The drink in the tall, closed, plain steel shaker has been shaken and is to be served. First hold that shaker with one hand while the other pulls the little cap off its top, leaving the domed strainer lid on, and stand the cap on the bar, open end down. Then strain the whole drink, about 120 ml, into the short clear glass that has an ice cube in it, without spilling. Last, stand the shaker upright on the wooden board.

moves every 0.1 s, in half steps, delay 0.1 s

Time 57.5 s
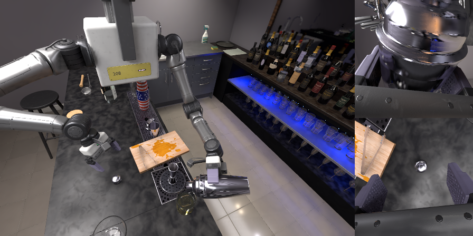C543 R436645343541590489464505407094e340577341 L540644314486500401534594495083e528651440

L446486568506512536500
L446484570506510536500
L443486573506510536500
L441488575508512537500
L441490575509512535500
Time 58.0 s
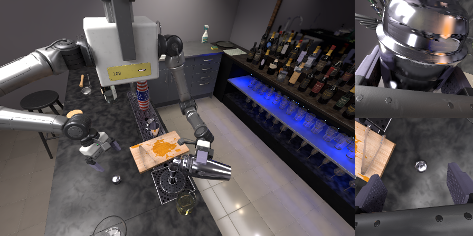C543 R436645343541590489464505407094e340577341 L527641332478500402501600500083e521658457

L443492573509512535500
L443494572511512535500
L444494570511510535500
L446496568511510535500
L447500566513512534500
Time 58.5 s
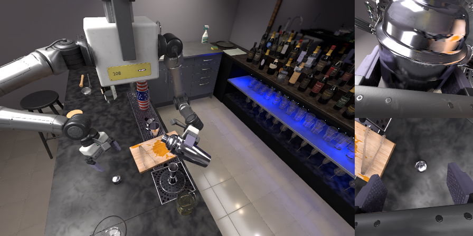C543 R436645343541590489464505407094e340577341 L510639354467500406465593512083e511662474

L452502561513512534500
L455504558513512534500
L457506554515510534500e465496550
L460508551515510534500e465494546
L463510545515512532500
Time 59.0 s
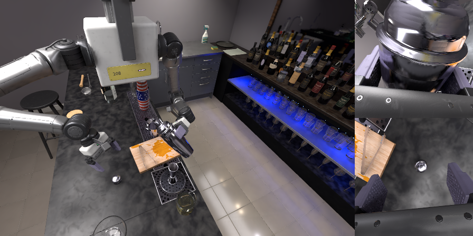C543 R436645343541590489464505407094e340577341 L497640370458500409440575528083e502661489

L468512542515512532500
L471514537517510532500
L472516533519510533500
L478518526520512531500
L483520521518512529500
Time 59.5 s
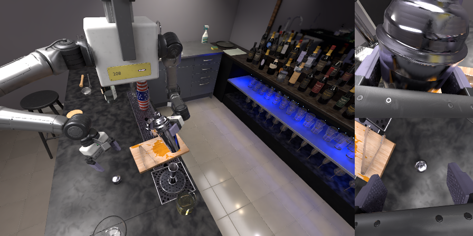C543 R436645343541590489464505407094e340577341 L489643381449500414424547545083e496659500

L486524517520510529500
L486526515520510531500
L491526512520510529500
L494526507519510525500
L497528503516508520500
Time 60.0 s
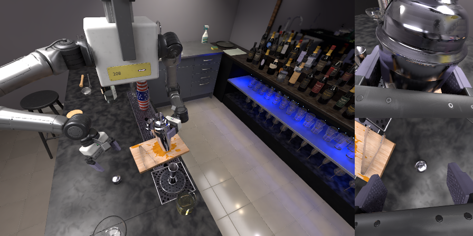C543 R436645343541590489464505407094e340577341 L485650386441500420421516559083e497658503

L498530502511506515500e495502497
L498528502507502508500
L500522500
L500516500500500500500
L500510498
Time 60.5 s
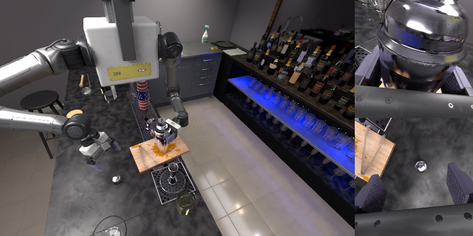C543 R436645343541590489464505407094e340577341 L484657387437500422422501563083e496658503

L500504498
L500504500500500500500
hold
hold
L500504500500500498511
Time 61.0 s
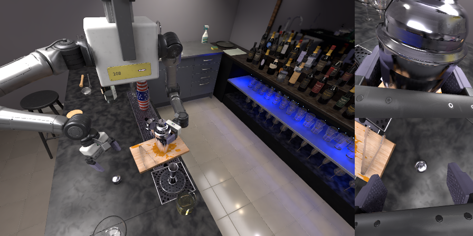C543 R436645343541590489464505407094e340577341 L484658387437500422422500563083e496658502

hold
hold
hold
hold
L500500500500500500500
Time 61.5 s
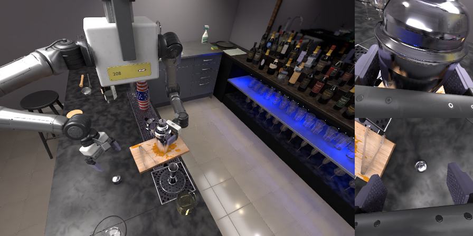C543 R436645343541590489464505407094e340577341 L484659387437500422422500563092e496658502

hold
L503500505
L508500510
L518500522
L524500530
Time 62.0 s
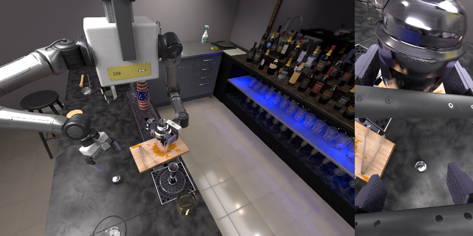C543 R436644342541590489464505407094e340577341 L485659387437500422422500563094e496658503

L532496540
L537492545
L542482552
L545472555
L544466553
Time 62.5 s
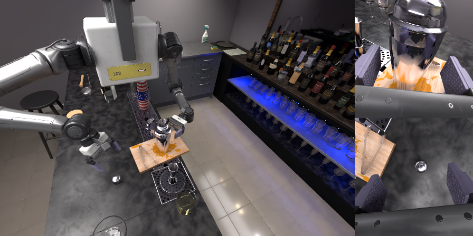C543 R436645343541590489464505407094e340577341 L494657399437500422422500563094e501653513

L537464547
L527472535e506482528
L518484520
L507492508
L502498502
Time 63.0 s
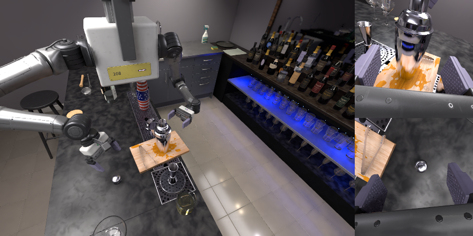C543 R436645343541590489464505407094e340577341 L503649409437500422422500563094e505647522

hold
hold
hold
hold
hold
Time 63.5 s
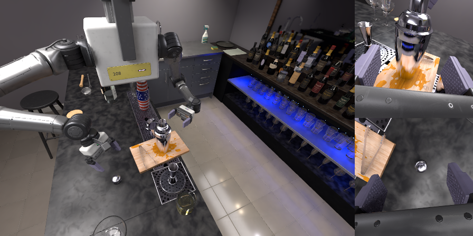C543 R436645343541590489464505407094e340577341 L503649410437500422422500563094e505647523

hold
hold
hold
hold
hold
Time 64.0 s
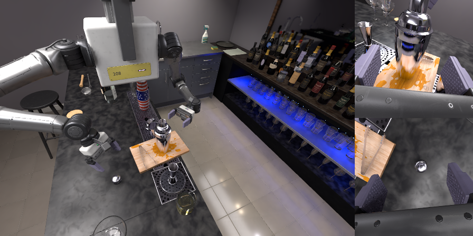C543 R436645343541590489464505407094e340577341 L503649410437500422422500563094e505647523

hold
hold
hold
hold
hold
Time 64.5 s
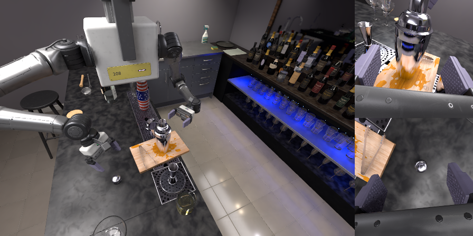C543 R436645343541590489464505407094e340577341 L503649410437500422422500563094e505647522

done
